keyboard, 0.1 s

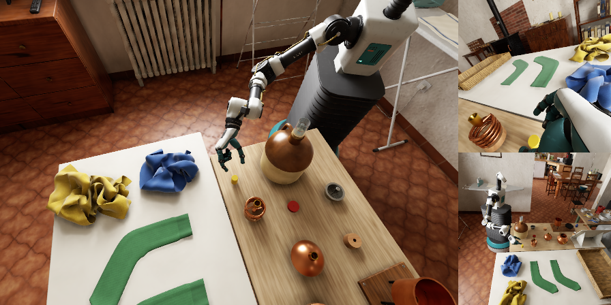R 51 695 379, 41 55 -73, -87 0 -49, 36, tips 15 11 124, 15 82 125, 6 43 74, -10 40 66, -21 39 59. Base. Camera 794, 4 85 53, 100 -5 0

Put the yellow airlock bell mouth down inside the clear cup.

> a1 f7 s2 x1
